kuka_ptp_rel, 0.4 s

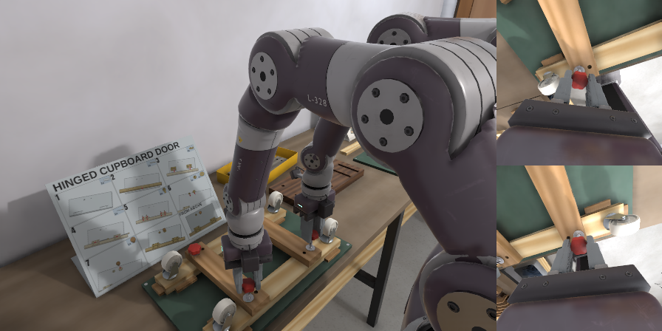R joints -12 39 38 83 -1 20 -159, 442 -108 94, 0 0 -100, -14 -99 0, 29. L joints -11 40 38 83 -1 20 159, 445 117 91, 0 0 -100, -53 -85 0, 29. Torso joints 843. Base. Camera 79 443 636, 65 -60 -47, -69 -72 -3

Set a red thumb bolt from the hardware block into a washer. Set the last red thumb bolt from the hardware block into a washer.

R: PTP_REL {A1 0.04, A2 1.12, A3 -0.03, A4 -0.81, A5 0.00, A6 -0.28, A7 -0.03}
R: GRIP(0.0)
L: PTP_REL {A1 -0.02, A2 0.15, A3 0.01, A4 -0.11, A5 0.00, A6 -0.03, A7 0.02}
L: GRIP(0.0)
